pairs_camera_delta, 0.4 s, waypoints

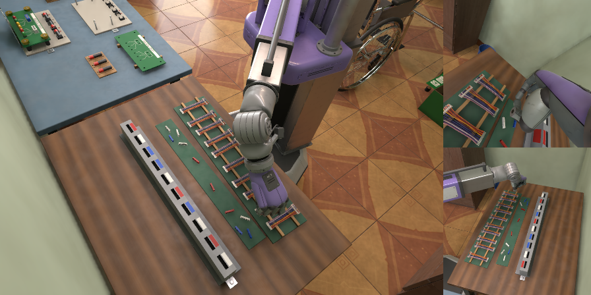R 113 146 764, -13 58 81, 56 71 -42, 0, tips 17 40 103, 20 52 102, 7 35 82, -8 30 74, -17 32 66. Base. Camera 1593, 7 -58 -81

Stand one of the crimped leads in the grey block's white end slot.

position x=+11 y=-9 z=+16 rotation rx=+6.4 ry=+9.3 rz=-5.5 grip=+5 thumb thumb_x=+0 thumb_y=-10 thumb_z=+1 index index_x=-2 index_y=+13 index_z=+3 middle middle_x=+0 middle_y=+1 middle_z=+4 ring ring_x=-1 ring_y=+1 ring_z=+3 little little_x=+0 little_y=+0 little_z=+2 | base forward=+0 left=+0 turn_left=+0.0
